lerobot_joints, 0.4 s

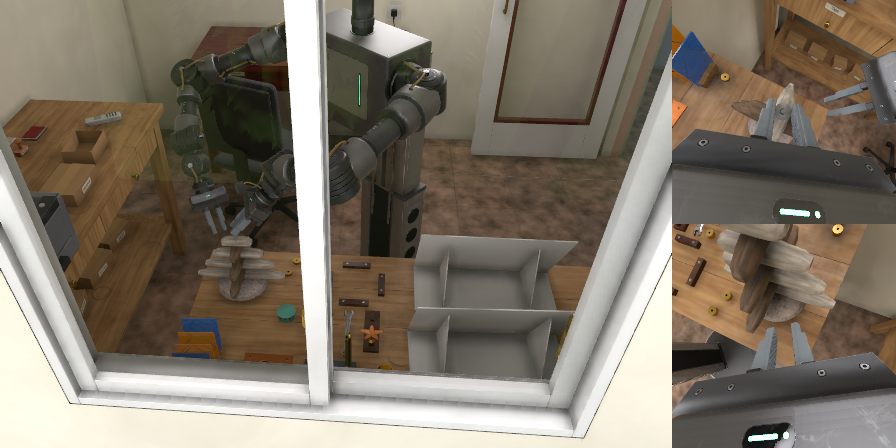R joints 66 42 -100 94 -32 0 -124, 514 -153 144, 13 60 -79, 98 -21 0, 21. L joints 82 12 -111 108 -41 -51 -44, 530 -23 236, 58 -37 -73, -54 -84 0, 23. Torso joints 917. Base. Camera 1187 1139 1323, -52 -57 -64, -74 68 -1
{"right_j1.pos": 65.6, "right_j2.pos": 41.6, "right_j3.pos": -99.6, "right_j4.pos": 94.4, "right_j5.pos": -32.0, "right_j6.pos": 0.0, "right_j7.pos": -123.9, "right_grip.pos": 19, "left_j1.pos": 81.6, "left_j2.pos": 11.7, "left_j3.pos": -111.4, "left_j4.pos": 108.1, "left_j5.pos": -40.8, "left_j6.pos": -50.9, "left_j7.pos": -44.3, "left_grip.pos": 21, "t1.pos": 917.4, "forward.pos": 0.0, "left.pos": 0.0, "turn_left.pos": 0.0}

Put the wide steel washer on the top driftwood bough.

{"right_j1.pos": 65.6, "right_j2.pos": 41.6, "right_j3.pos": -99.6, "right_j4.pos": 94.5, "right_j5.pos": -32.0, "right_j6.pos": 0.0, "right_j7.pos": -123.9, "right_grip.pos": 19, "left_j1.pos": 80.6, "left_j2.pos": 11.9, "left_j3.pos": -112.4, "left_j4.pos": 107.3, "left_j5.pos": -38.0, "left_j6.pos": -51.1, "left_j7.pos": -47.0, "left_grip.pos": 17, "t1.pos": 917.4, "forward.pos": 0.0, "left.pos": 0.0, "turn_left.pos": 0.0}
